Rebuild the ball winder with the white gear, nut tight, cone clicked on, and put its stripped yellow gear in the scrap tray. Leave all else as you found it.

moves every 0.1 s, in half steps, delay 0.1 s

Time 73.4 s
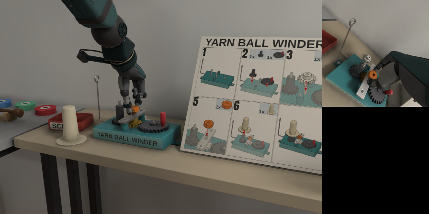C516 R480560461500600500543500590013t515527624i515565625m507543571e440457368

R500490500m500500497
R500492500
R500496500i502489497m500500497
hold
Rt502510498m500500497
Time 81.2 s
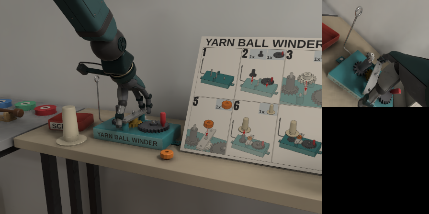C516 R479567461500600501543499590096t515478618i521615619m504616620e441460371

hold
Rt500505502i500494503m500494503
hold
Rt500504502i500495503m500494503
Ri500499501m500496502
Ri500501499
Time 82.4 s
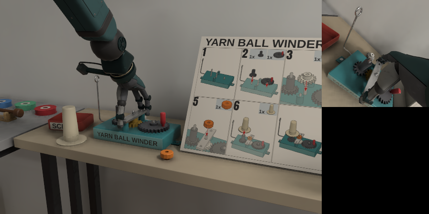C516 R479567460500600501543499590096t515486621i521611622m504608624e441460371

hold
hold
R500502500
R500500500
R500496500
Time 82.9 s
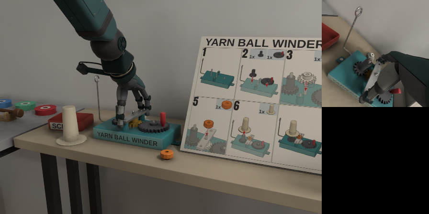C516 R479567460500600500543500590096t515486621i521610622m504608624e441460371

R502490501
R500486500
R500484500
R500482500
R500482500
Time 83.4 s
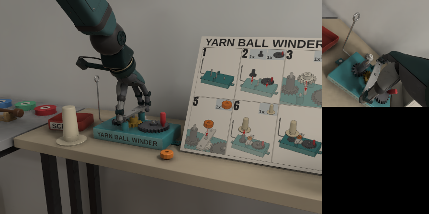C516 R479563461500600501543499590096t516486621i522610622m504608624e440458370

R500478500
R503474499
R515476494500502500500t499506501i499491503
R529488489500506500500
R535512484500506500500
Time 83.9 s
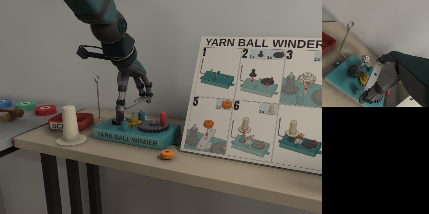C516 R481557460500600501544499590096t515486621i521610621m504608624e439456367

R530534485500506500500
R522542491
R515536494500502500500
R508524496
R503516497
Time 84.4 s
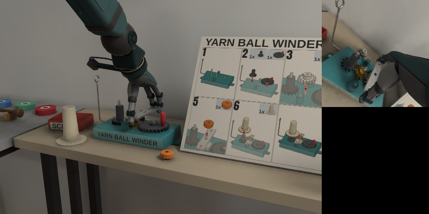C516 R487565457501600500548500588096t515487621i521611621m504608624e443459369

R501508498t498505501i500490504
R500504500
hold
hold
hold
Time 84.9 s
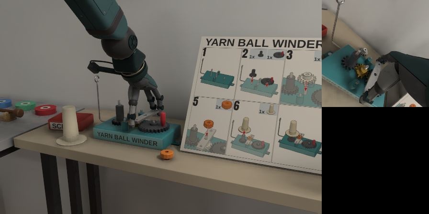C516 R488566457501600500548499588096t514486621i522611622m504608624e443459369

R500508500
R498514499
R499518497
R501518498
R503514499t500505501i499489503
R503510499
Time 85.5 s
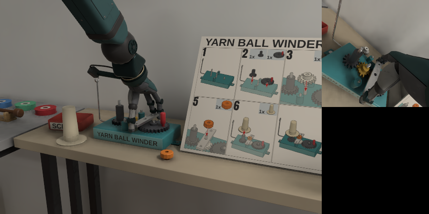C516 R487569457501600500548499588096t514486621i522611622m504608624e444460371

R503506499
R503506499500502500500
hold
R501506498
R501506498500500500500
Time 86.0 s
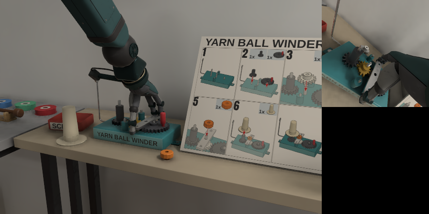C516 R488570457501600501548499587096t515486621i521610622m504608624e445461371

hold
hold
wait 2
R500504500t500502501i500495502m500498501
R500502500t499500500i500499500m500500501
Rt500498499i500502499m500502499
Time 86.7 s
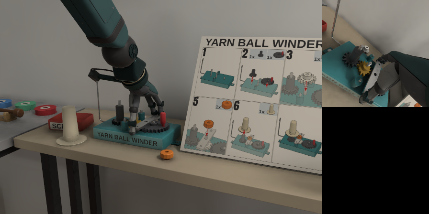C516 R488570457501600501548498588096t515485621i521610622m504608624e444461371

Rt500497497i500504497m500504497
R500500500t500497498i500504498m500504497
R500494500i500502499
R500484500t500498499m500503498
R502476501499502502500m500503499
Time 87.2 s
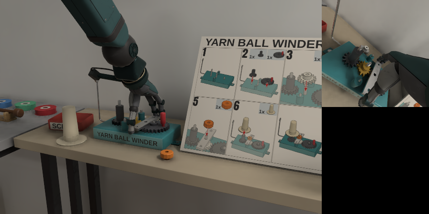C516 R488569456501600501548499587096t515481619i521615619m505613621e444460370

R502470501
R500470500t500499500
R500480500
hold
hold
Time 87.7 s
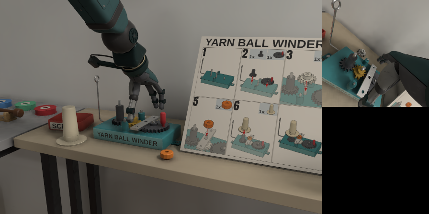C516 R488562456500600501549499587096t515479618i521614619m505615621e443458368

hold
hold
Ri499499500m499493501
Rt501503502i497496502m499469499
Rt500506504i495494504m500442481
Rt500509505i495493504m502441460
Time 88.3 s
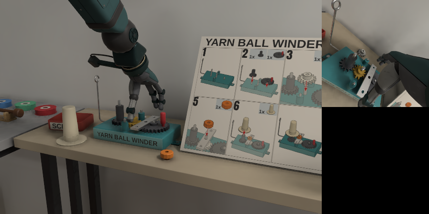C516 R488562456500600501549500587096t515480619i520613620m504603622e443458368

Rt500506503m503464461
hold
hold
Rm500499494
Rt500506502i500495502
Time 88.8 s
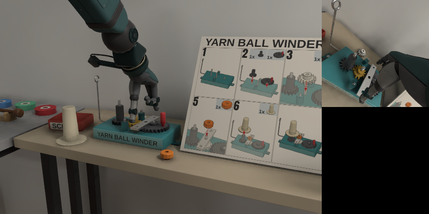C516 R488562456500600501549500587072t515487623i515606624m506544579e443458368

R497498501t500512502i500488502
R495494503t500512501i500488501
R495492503500498500500t500511500i500488500
R492492504t500509499i500490499
R492494506t500511500i500489500
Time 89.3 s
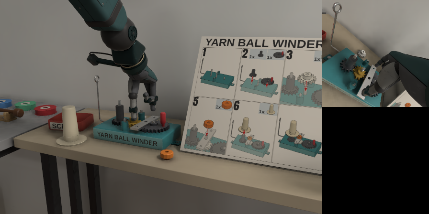C516 R487561457500600501549500587051t515501625i515591626m506543574e442457367

R490496505503498499500t500512500i500488500
R490498505t500512500i500488500
R490498505500498500500t500510500i500489500
R490500505500498500500t500509500i500495500
R490500505t500503500
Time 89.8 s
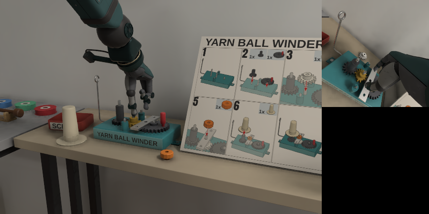C516 R485559458500600501547499588025t515518625i515573625m506543574e441457367

R490500505501498498500t500502499i500495499m500500499
R489502507501496498500t500503500i500498500m500501500
R487504506t500503500i500497500m500501500
R487504506502498501500i499500500m500500501
R490506505t500503499i500496499
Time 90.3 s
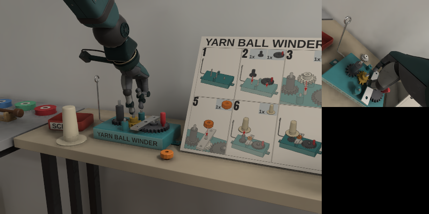C516 R482559460501600502545498589018t515524624i516569625m506544574e440457367

R492508504t500501500i500501500
R495510503500498500500
R496512501
R497514501t500499500
R499514502
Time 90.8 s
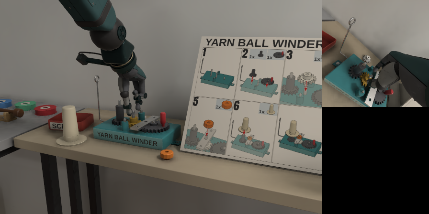C516 R480561461501600503544497590016t515525624i516569625m506544574e440457368

R500514500
R501514498
R500514500
R500514500
R500514500
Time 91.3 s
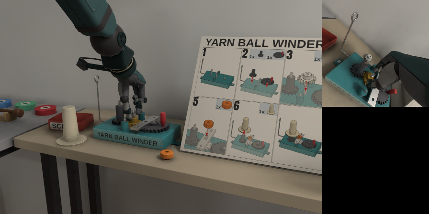C516 R480564461501600503544497590017t515525624i516569625m506544574e440458370

R500512500
R500508500
hold
hold
hold
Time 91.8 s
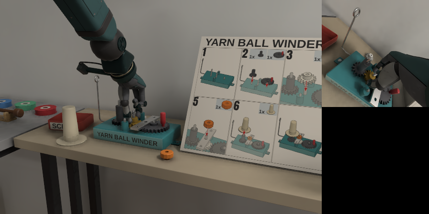C516 R480566461501600503544497590017t515525624i516569625m506544574e441459371

hold
Rt500505500i500496500
hold
Ri500496500
Rt500504500i500496500
Rt500499500i500496500
Ri500495500
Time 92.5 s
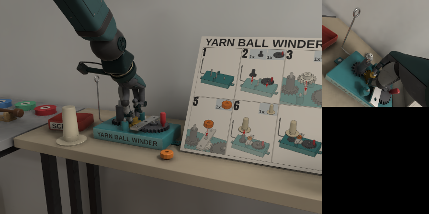C516 R480566461501600503544497590009t515529624i516564625m506544574e441459371

Ri500495500
Rt500505499i500496499m500500499
Rt501511498i501493497m500500497
Rt501515496i502489495
R500498500i502489496m500500497
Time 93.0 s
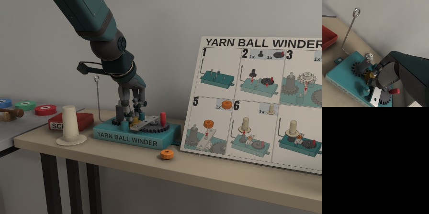C516 R480566461501600503544497590008t515530624i516561625m506544573e441459371

R500492500i502488496m500500497
R500480500m500500497
R500470500t501512497m500500497
R500464500
R500458500m500500497
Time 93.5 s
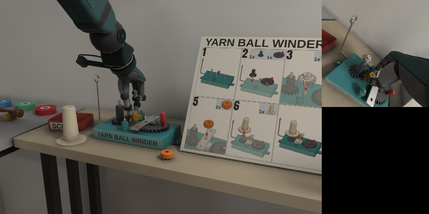C516 R480561461501600503544497590007t515530624i516561625m506544568e440458369

R500450500
R500442500m500500497
R492434504500498500500
R479424512500496500500m500501498
R460424518500492500500
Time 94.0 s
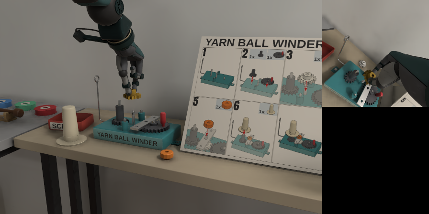C516 R478543462501600503543497590007t515530624i516560625m506544564e435452361

R444428528500488500500
R432440534500486500500
R420452539500484500500
R413468540500482500500
R408486543500482500500
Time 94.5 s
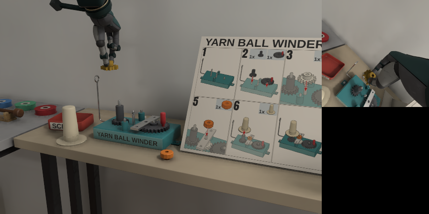C516 R462528469501600503532496595007t515530624i516560625m506545564e430450359

R407508545500482500500t502513497i501489497m500500499
R410528544500484500500
R418550538500486500500
R429568531502488501500
R443582525502490501500
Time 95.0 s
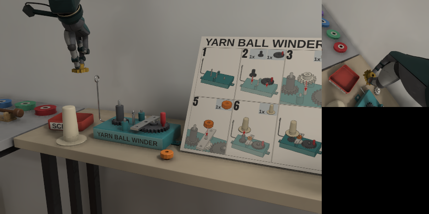C516 R439536481500600503516497599007t515531624i515561625m506545563e425454369

R456592519500492500500
R470594513
R480586508502498501500
R488572504502498501500
R493560502
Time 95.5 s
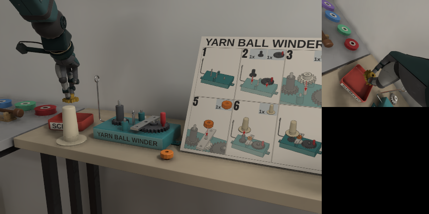C516 R431557484500600503511497599007t515531624i515561625m506545563e424461377

R497544501
R500528500
R500518500
R500508500
hold
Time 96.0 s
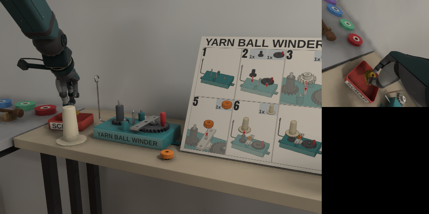C516 R431565485500600504511496599007t515531624i515561625m506545563e424465382

hold
hold
R500516500
R502528501
R502536501
R501536498
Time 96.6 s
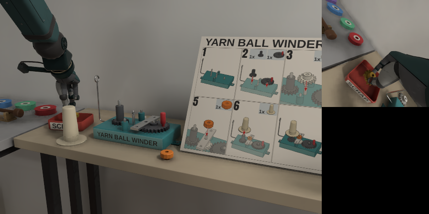C516 R431568485500600504511496599007t515531624i515561625m506545563e424466383

R501528498
R500518500
R500510500
R500504500
hold
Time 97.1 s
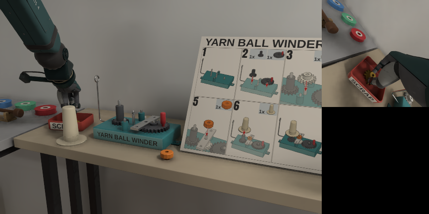C516 R431574485500600504511496599007t515531624i515561625m506545563e424468385

hold
Rt501506498i501494498
R500502500t499500500i500499500
Rt500498500i500502500
Rt500496500i500504500
R500500500t501493500i500508500m500500502
R500494500m500497504
R500484500t501497500i500504500m500499506
R502472501m500500506
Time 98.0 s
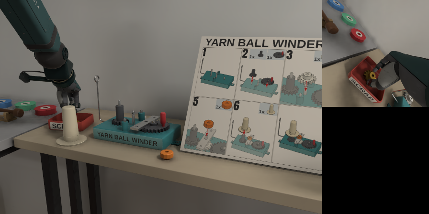C516 R431573484500600504511496599018t515524624i515569626m506544565e424468385

R503456499m500500506
R503442499i500499500m500500505
R506426500500502500500m500500502
R514414503m500501502
R527404503500504500500
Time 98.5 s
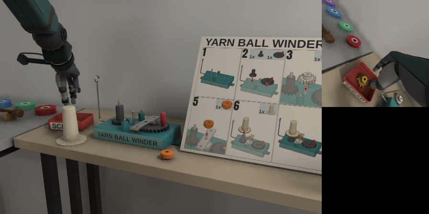C516 R432559484500600504512496599018t516523624i515570626m506543573e424462379

R537404502498506499500
R553412505500510500500
R571426507500512500500
R590450507500514500500
R603476507500516500500
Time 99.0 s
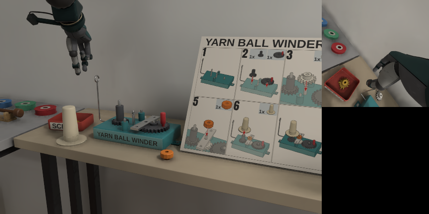C516 R443535486500600504519496598018t516523624i515570626m507544574e426457372

R607508508500516500500
R605532508500516500500
R597556507500514500500
R587570506500512500500
R572584505500510500500
